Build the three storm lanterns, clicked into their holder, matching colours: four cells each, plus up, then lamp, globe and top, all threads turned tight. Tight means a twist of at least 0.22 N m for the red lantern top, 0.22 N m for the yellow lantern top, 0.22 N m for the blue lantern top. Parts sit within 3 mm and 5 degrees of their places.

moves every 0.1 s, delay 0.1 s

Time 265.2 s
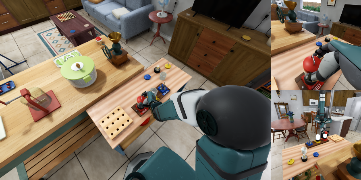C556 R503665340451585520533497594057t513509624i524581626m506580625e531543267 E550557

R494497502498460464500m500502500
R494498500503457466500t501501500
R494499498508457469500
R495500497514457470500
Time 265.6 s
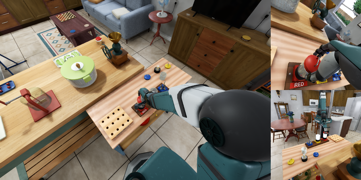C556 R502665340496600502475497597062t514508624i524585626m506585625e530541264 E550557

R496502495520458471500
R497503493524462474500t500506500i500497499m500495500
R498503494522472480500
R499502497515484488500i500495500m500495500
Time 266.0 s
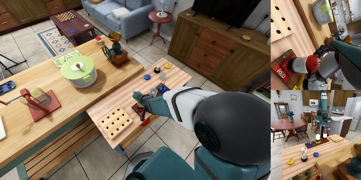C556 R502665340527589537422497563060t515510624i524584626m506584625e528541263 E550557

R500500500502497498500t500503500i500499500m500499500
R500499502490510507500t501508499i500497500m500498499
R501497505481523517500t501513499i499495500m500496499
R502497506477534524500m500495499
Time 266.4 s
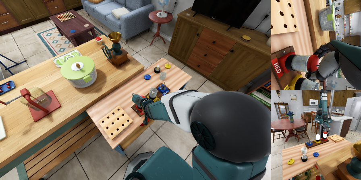C556 R502666340529585544418498557053t515513624i524581625m506581625e527542264 E550557

R503497505478540528500t501513499i499492499m500493499
R505498504483543529500t501511499i500493499
R506499502489544531500t501508500i500495500m500495500
R506501500494544533500t501506499i500497500m500497500
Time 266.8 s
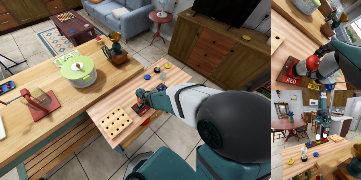C556 R502665340504600504463498593049t514516624i524579625m506580625e530541264 E550557

R506502498501541535500t501505500i499498500
R507503497505537535500t501503500i499499500m500498500
R506502497507527529500t500501500i500499500m500499500
R504502497507517521500t500499500i500501500m500501500
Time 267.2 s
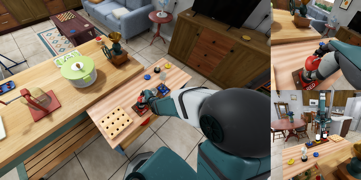C556 R503665340457589514526497597050t514515625i524579626m506580625e531542266 E550557

R502502498504508511500t500497500i500503500m500503500
Rt500496500i500505500m500505500
Rt500495500i500505500m500505500
R500499500500500500500t501497500m500502500
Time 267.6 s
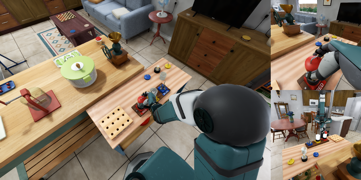C556 R503666340444578527541498591056t514512625i524582626m506583625e531544269 E550557

Ri500501500
R500500500
hold
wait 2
R499499501497495493500
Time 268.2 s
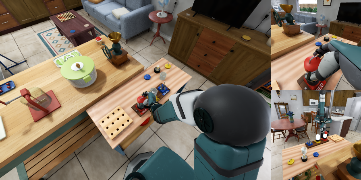C556 R503666340444578527541498591061t515509625i524585626m506585625e531544269 E550557

R498498502494488484500
R496497503493477474500
R495497503494467466500
R494498502498460465500
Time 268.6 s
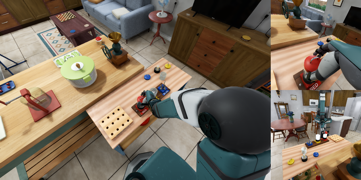C556 R502666340465593508516497599061t515509625i524585626m506585625e531542265 E550557

R494498501503457466500
R495499498509457468500
R495500496514457470500
R496502495520459472500
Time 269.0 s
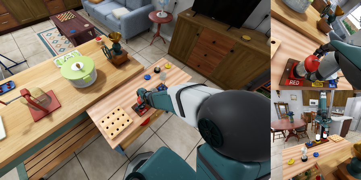C556 R502665340506600506459497591061t515509625i524585626m506585625e530541264 E550557

R496503494524462474500t500505500i500496500m500495500
R498503494521472480500
R499501496515484488500i500496500
R500500500503497498500t500505500i499498500m500498500
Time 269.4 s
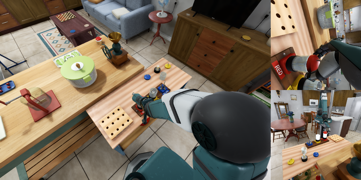C556 R502666339529584546417498556055t515512625i524582626m506581625e527542264 E550557

R501499503490509507500t501519497i499491499m500491498
R502498505481523517500t502531492i499485497m500485496
R502497505476534524500t503529493i499486498
R503497505478540528500t502520496i499491499m499490498
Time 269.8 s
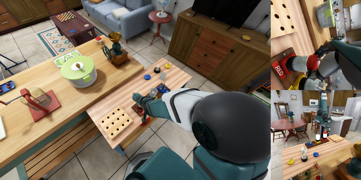C556 R502666340524593528429497571048t514516624i524579625m507580624e528541264 E550557

R504498504483543529500t502513498i499495499m499494499
R505499502489543531500t502509499i500497500m500496500
R506500500494543533500t502506499i500498499m500497500
R506502498500541535500t502503500i500499500m500498501
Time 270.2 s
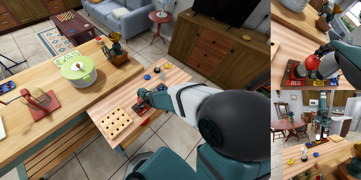C556 R502665340493600501480497598049t515516624i524579625m506580624e530541264 E550557

R506503496505538536500t501502500i500499500m500498500
R505502496507528530500t500501500m500499500
R503502498506516519500t499500500i500501500m500501499
R501501500501503503500t500498500i500503500m500503500
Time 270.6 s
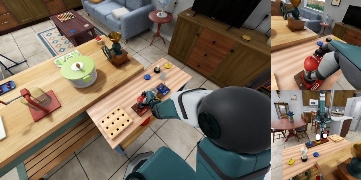C556 R503666340450584520534498594051t515514624i524580625m506580625e531543267 E550557

R499499501496491489500t500496500i500505500m500505500
R496497503494478475500t501494500m500505500
R495497504494466466500t501496500i500502500m500501500
R494498502498460464500
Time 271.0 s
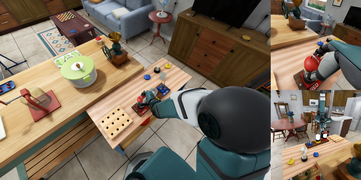C556 R503666340459590513523497597060t515510624i524585625m506585625e531542266 E550557

R494498500503457466500
R494499498508457468500
R495500497513457470500
R496501495520458471500
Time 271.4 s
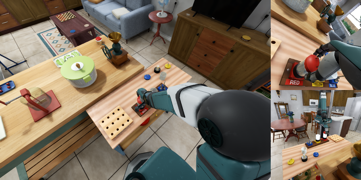C556 R502665340506600506460497591062t515508624i524585625m506584625e530541264 E550557

R497502494524462474500t500506500i500495500m500495500
R498503494522472480500
R499502496515483488500i500495500
R500500500503497498500t500513498i499494499m500495499
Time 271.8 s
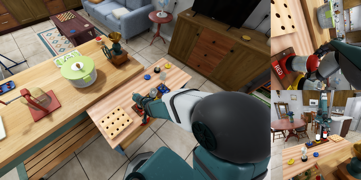C556 R502666340529584546417498556054t515512624i524581625m506581625e527542264 E550557

R500499502490510507500t502528494i499488498m500487497
R501498504481523517500t503536491i498484498m499483496
R502497506476534524500t503527494i499488498m499487497
R503497505478540528500t503521497i499489499m500488498
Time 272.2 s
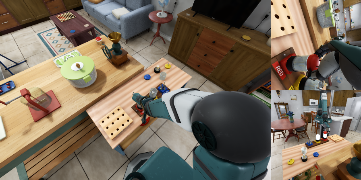C556 R502666340526590534425497566048t514516624i524579625m506579625e528541264 E550557

R504498504484543529500t503514498i499492499m501492499
R505499502489544531500t503511499i499494499m501495499
R506500500494544533500t502508500i499496500m500496500
R506502498501541535500t502506500i499497500m500498500
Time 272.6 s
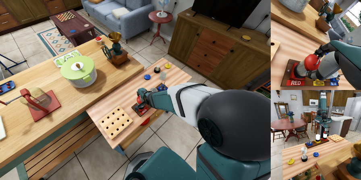C556 R502666340493600501480498598048t515515624i524579625m506578625e530541264 E550557

R506503497505538536500t501505500i500498500m500499500
R505502497506528530500t500502500i500499500
R503502498506517521500t500499500i500501500m500501500
R502501498504508510500t500498500i500503500m500503500
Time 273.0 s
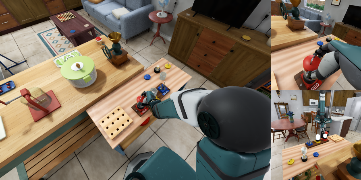C556 R503666340450584520534498594050t514513625i524580626m506578625e531543267 E550557

R501500499502502503500t501496500i500505500m500505500
Rt501495499i500505499m500506500
Ri500502500
Rt501499500
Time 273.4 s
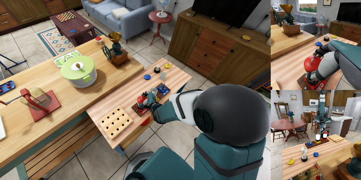C556 R503666340444578527541498591059t514509625i524584625m506583625e531544269 E550557

hold
R500500500499499499500
R499500501497495493500
R498499502495488485500
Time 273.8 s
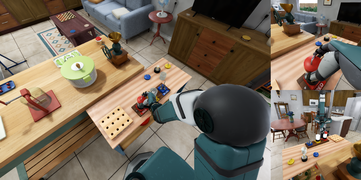C556 R503666340445580525540498592062t515508624i524585626m506585625e531544269 E550557

R496497503494477474500m500500501
R495496503494467467500
R494497502498461465500
R494498501503458466500
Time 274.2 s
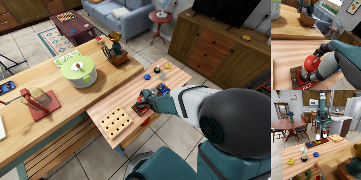C556 R502666340477597503500497600062t515508624i524585626m506585626e531542265 E550557

R495500498508457468500
R495501496513457470500
R496502495520458472500
R496502494524462474500t500505500i500496500m500495500
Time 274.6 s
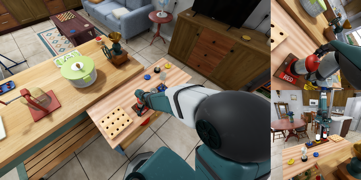C556 R502666340523594525432497573062t515508624i524585626m506585626e528541264 E550557

R498502494522472480500
R499502496515483488500i500496500
R500501500503497498500t500506499m500497499
R501499503490510507500t501520497i499491499m500491498
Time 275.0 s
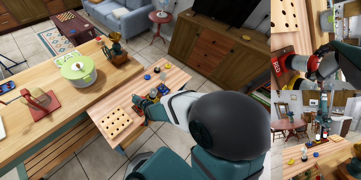C556 R502666339529580552414498551054t515512624i524581626m506581626e527542264 E550557

R502497505481523517500t502533492i498484497m500484495
R502497505476534524500t503529493m500486496
R503497505478540528500t503524495i499487498m500487497
R504498504483543529500t503516498i499491499m500491499
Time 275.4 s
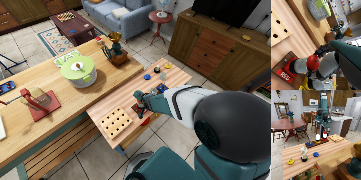C556 R502666340518597516441497581048t514516624i524579625m506579624e528541264 E550557

R505499502489544531500t502512499i499494500m500493500
R506501500495543533500t502509499i499496500m500495500
R506502498501541535500t502507500i499497500m500496500
R506503497504538536500t501505500i499498500m500497500
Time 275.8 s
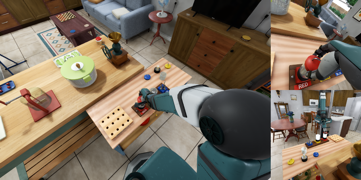C556 R502666340468595507512497599049t515514624i524578626m506579625e531542265 E550557

R505503497506528530500t500502500i500499500m500499500
R503502497506516519500t499499500i500501500m500501500
R501500499501503503500t500497500i500503500m500503500
R499499501496491489500t500496500i500505500m500505500
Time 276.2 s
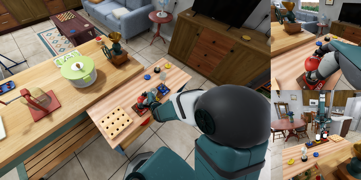C556 R503666340447582523538498593053t515513625i524580626m506580625e531544268 E550557

R496498503494478475500t500494500i500506500m500506500
R495497503494466466500t500497500i500504500m500503500
R494497502498460464500
R494498501503458466500
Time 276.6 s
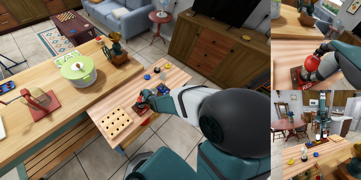C556 R502666340477597503500497600062t515508625i524585626m507585625e531542265 E550557

R495499498509457469500i500500499
R495500496514456470500
R496502495520458471500
R496503494524462474500t500505500i500494500m500495500
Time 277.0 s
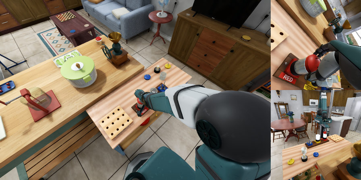C556 R502666340520596519438497578062t515508625i524585625m507585625e529541264 E550557

R498503495521472480500
R499502496515484488500
R500500499503497498500t500504499i499498500m500498499
R501499502490510507500t501516498i499492499m500492498
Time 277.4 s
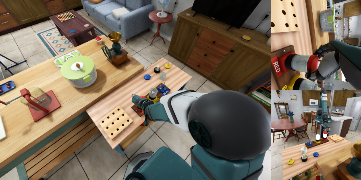C556 R502666339529581551415498552052t515513624i524580625m507580625e527542264 E550557

R502498505480523517500t502527495i499486499m499487497
R502497506476534524500i499487498
R503497505479540528500t502521497i499489499m500489499
R504498504484543529500t502515498i499492499m500493499
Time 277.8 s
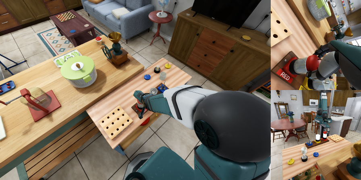C556 R502666340518597516441497581048t514515624i524578625m506578624e528541264 E550557

R505499502489544531500t503511499i499494499m500495500
R506501500494543533500t503508499i499496499m500496499
R506501498500541535500t502506500i500497500m500497500
R506502496504538536500t501504500i500498500m500498500
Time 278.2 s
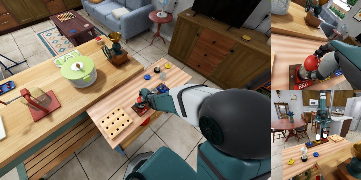C556 R502666340474597504504497600049t515514624i524578625m507578625e531542265 E550557

R505503496506528530500t500502500i500499500m500499500
R503503497507517521500t500499500i500501500m500501500
R502501499504508510500t500497500i500503500m500503500
Rt500496500i500505500m500505500
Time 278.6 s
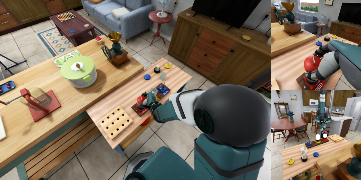C556 R503666340445579526540498592052t514512625i524579626m507580625e531544269 E550557

Rt501496500i500506500m500505500
R500500500500500500500i500503500m500503500
R500500500500499499500t501499500
R499499501498495493500
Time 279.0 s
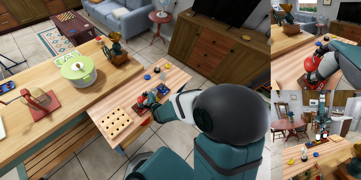C556 R503666340444579527541498591061t515508625i524585626m507585625e531545269 E550557

R498498502495488485500
R496498502493477474500
R494497503494467466500
R494497502498461465500
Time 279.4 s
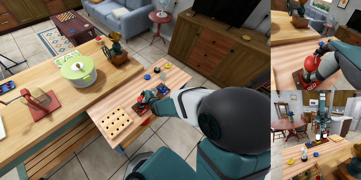C556 R503666340465593509515497599061t515508625i524585626m507585625e531542266 E550557

R494498500503458466500
R494499498508457468500
R495500497514457470500
R496502495520458472500
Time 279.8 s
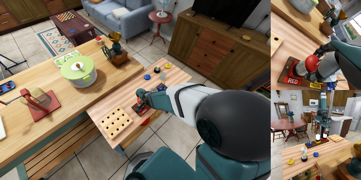C556 R502666340511599509452497588061t515508625i524585626m507585625e530541264 E550557

R497503494524462474500t500505500i500496500m500495500
R498503495522472480500
R499502496515483488500i500496500
R500500499502497498500t500505500m500498500
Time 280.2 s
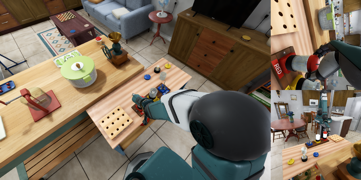C556 R502666340529582549415498553054t515512625i524581626m507581625e527542264 E550557

R501499502490510507500t501521497i499491499m499491498
R502498505481523517500t503534491i498484497m499484495
R502497506476534524500t503531492m499484496
R503497505478540528500t503526494i499486498m500486497
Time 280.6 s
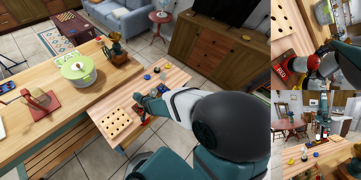C556 R502666340524593528430497571048t515516624i524579625m506579624e528542264 E550557

R504498504484543529500t502517497i499490499m500490499
R504499502490543531500t502512498i499493499m501493499
R505500500494544533500t502509499i499495499m501495500
R506501498500542535500t502507499i499496499m501497500
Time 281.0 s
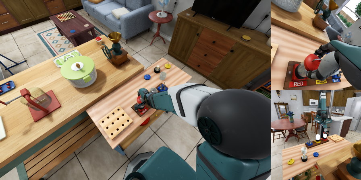C556 R502666340487599501488497599048t514515624i524579625m506578624e530542265 E550557

R506502497505538536500t502505500i500497500m500498500
R505502496507527530500t501502500i500499500m500499500
R503502497506516519500t500500499i500501500m500501500
R501500500501503503500t500498500i500503500m500503500
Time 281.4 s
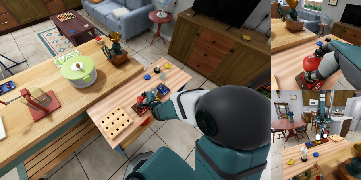C556 R503666340448582522537498593051t514513624i524580625m506578625e531543268 E550557

R498499502496491489500t500496500i500505500m500505500
R496498503494478475500t501494500i500506500m500507500
R495497503494466466500i500503500
R494497502498460464500t501499500m500502500
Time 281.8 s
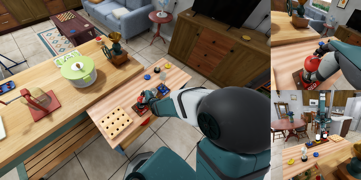C556 R502666340465593509516496599061t514509624i524586625m506584625e531543267 E550557

R494498500503458466500i500499500
R495499498508457469500
R495500497513457470500
R496502495520458472500
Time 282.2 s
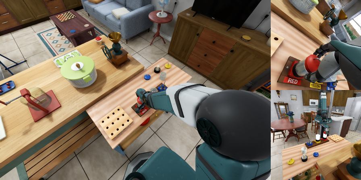C556 R502666340511599509452497588062t515508624i524585625m506585625e530541264 E550557

R496503494524462474500t500506500i500495500m500495500
R498503494522472480500
R499502496515483488500i500495500m500495500
R500500500502497498500t501512499i499495499m500495499
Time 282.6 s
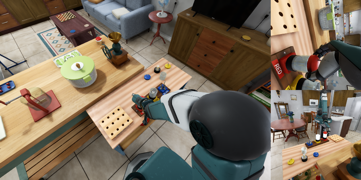C556 R502666339529582549415498553054t515512624i524581625m506581625e527542265 E550557

R501499503490510507500t502526496i499488499m500489498
R502497505481523517500t503534492i498485498m500486497
R502497505476534524500t503526495i499488499m500489498
R503498505479540528500t503520496i499489498
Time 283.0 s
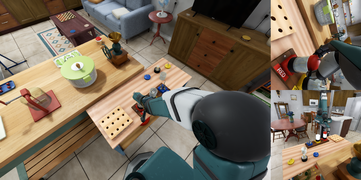C556 R502666340524593528429497571048t514517624i524579625m507580625e528542264 E550557

R504499504484543529500t503514498i499492499m500492499
R505500502489543531500t503510499i499495500m500494500
R506501500494544533500t502508500i499496500m500496500
R506502498500542536500t502506500i499497500m500497500
